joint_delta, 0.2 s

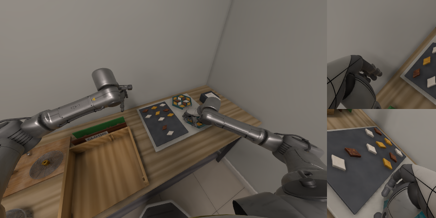R joints 24 57 -38 120 47 -65 23, 572 -275 65, -8 -5 -100, 85 52 -9, 20, tips 15 25 123, 17 76 123, 7 47 80, -11 43 71. L joints 60 45 -54 117 41 -93 73, 661 125 239, 0 0 -100, -100 0 0, 104, tips 9 10 133, 25 -112 135, 6 -113 135, -11 -113 131. Torso joints 774. Camera 137 -15 657, 71 -13 -69, -17 -98 0

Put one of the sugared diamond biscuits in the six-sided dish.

R512459468526470493498501t500499500i500500500m500500499r500500500
